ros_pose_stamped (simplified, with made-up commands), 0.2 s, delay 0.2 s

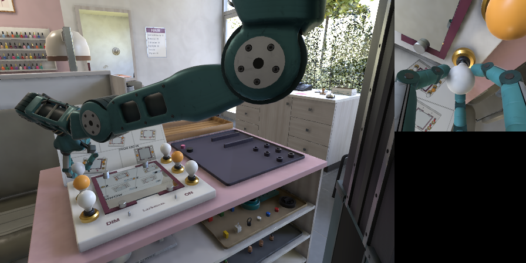R 664 -159 91, 20 -17 -97, 66 75 0, 38, tips 0 -27 152, 24 14 152, -25 14 153. Base. Camera 64 347 427, 32 -90 -30, -95 -32 -2
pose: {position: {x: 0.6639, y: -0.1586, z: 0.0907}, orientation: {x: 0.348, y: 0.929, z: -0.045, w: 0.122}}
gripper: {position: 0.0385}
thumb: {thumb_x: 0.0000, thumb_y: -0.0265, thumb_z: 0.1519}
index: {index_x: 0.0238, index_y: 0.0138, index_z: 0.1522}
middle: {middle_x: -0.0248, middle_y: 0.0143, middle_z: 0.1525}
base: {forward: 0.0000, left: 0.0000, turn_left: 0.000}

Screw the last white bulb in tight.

pose: {position: {x: 0.6637, y: -0.1577, z: 0.0907}, orientation: {x: 0.242, y: 0.962, z: -0.031, w: 0.126}}
gripper: {position: 0.0448}
thumb: {thumb_x: 0.0000, thumb_y: -0.0299, thumb_z: 0.1521}
index: {index_x: 0.0267, index_y: 0.0153, index_z: 0.1523}
middle: {middle_x: -0.0283, middle_y: 0.0162, middle_z: 0.1528}
base: {forward: -0.0002, left: 0.0000, turn_left: 0.000}
